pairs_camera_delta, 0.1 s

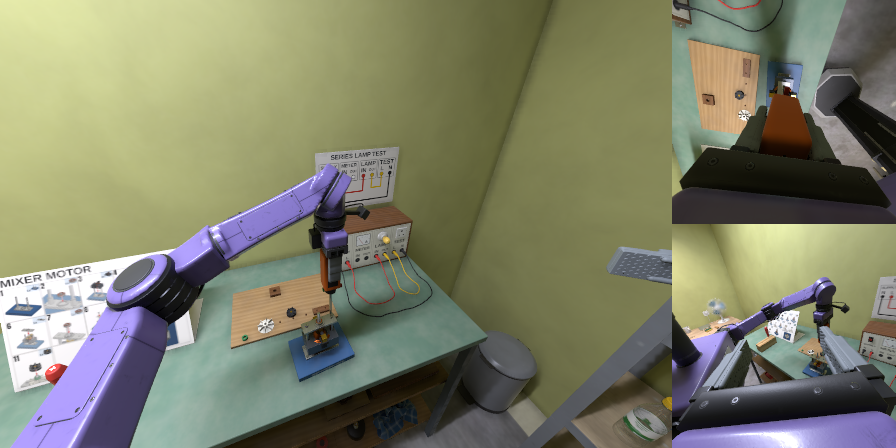R 265 62 184, -91 -14 39, 41 -46 79, 94. L -13 109 565, 0 87 50, 34 47 -81, 46. Base. Camera 1510, 0 -87 -50

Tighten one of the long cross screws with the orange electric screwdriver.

R: position x=+0 y=+0 z=-1 | L: position x=+1 y=+6 z=+3 rotation rx=+0.1 ry=+0.0 rz=+0.0 grip=-10 | base forward=+0 left=+0 turn_left=+0.0
